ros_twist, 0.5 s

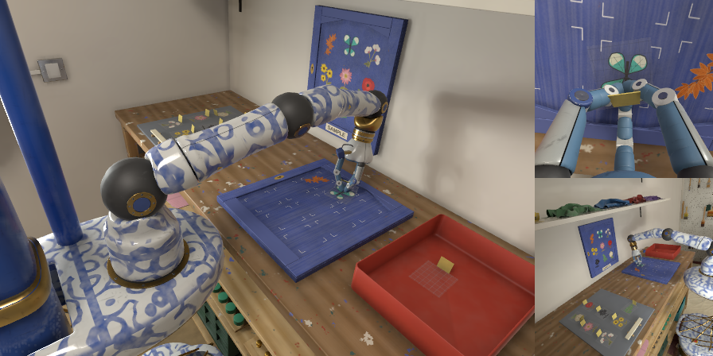R 647 2 31, -25 -4 -97, 38 91 -14, 0, tips 0 -6 145, 7 1 146, -5 5 145. Base. Camera -57 -546 593, 51 68 -53, 81 -58 3

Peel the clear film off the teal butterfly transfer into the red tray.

twist: {linear: {x: -0.009, y: 0.000, z: 0.033}, angular: {x: 0.02, y: -0.15, z: -0.10}}
gripper: {position: 0.006}
thumb: {thumb_x: 0.000, thumb_y: -0.012, thumb_z: 0.008}
index: {index_x: 0.014, index_y: 0.008, index_z: 0.014}
middle: {middle_x: -0.014, middle_y: 0.008, middle_z: 0.013}
cmd_vel: {linear: {x: 0.000, y: 0.000}, angular: {z: 0.000}}
